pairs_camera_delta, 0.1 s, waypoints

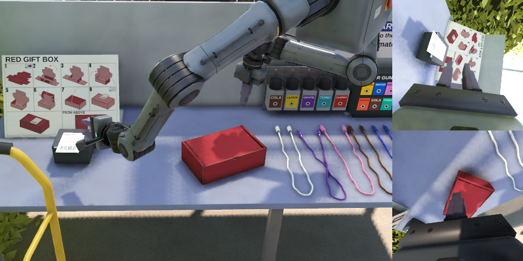R 166 -109 1621, -17 87 47, 85 37 -38, 0. L -337 -11 1446, -63 -16 76, -4 -97 -24, 26. Base. Camera 997, 2 -83 -56

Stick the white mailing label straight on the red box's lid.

R: position x=-1 y=-6 z=-4 rotation rx=+3.7 ry=-13.7 rz=-9.3 | L: position x=-57 y=+5 z=-13 rotation rx=+6.9 ry=-4.4 rz=+1.3 | base forward=+0 left=+0 turn_left=+0.0
